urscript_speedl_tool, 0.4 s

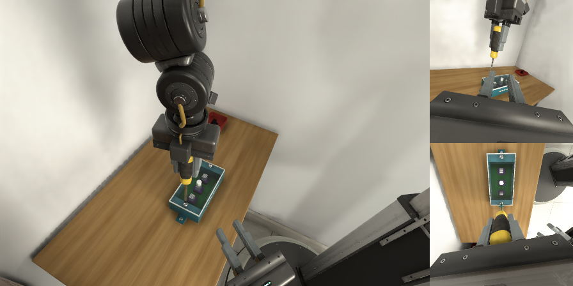R -23 386 279, 0 100 0, 98 0 -22, 29. L 70 430 168, -48 0 88, 88 0 48, 28. Camera 1326, 7 73 68, 100 -10 0

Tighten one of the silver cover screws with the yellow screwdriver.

speedl(in_tool([-0.002, -0.007, 0.001, 0.01, 0.00, -2.23]), a=5) # right
rq_move(255) # right
speedl(in_tool([0.000, 0.000, 0.000, 0.00, 0.00, 0.00]), a=5) # left
rq_move(191) # left
